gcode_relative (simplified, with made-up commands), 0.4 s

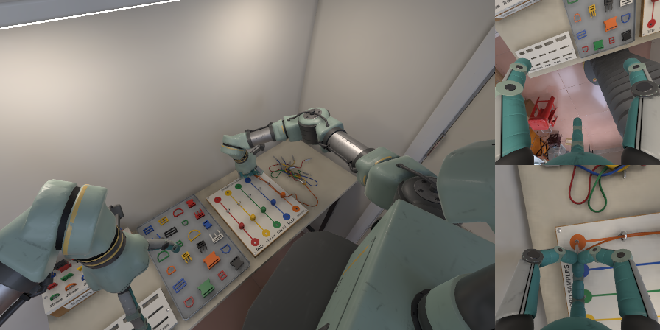R 544 -372 800, -9 -40 -91, -65 71 -25, 1, tips 0 -9 132, 7 5 132, -6 5 131. L 405 172 1070, 0 0 -100, 0 -100 0, 142, tips 0 82 147, 71 -41 147, -71 -41 147. Base. Camera 159 149 1537, 43 -54 -73, -78 -62 -1

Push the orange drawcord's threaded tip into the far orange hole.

T1 G91 G1 X-1.0 Y-3.7 Z3.1 A8.1 B-1.6 C-0.5 S0.0
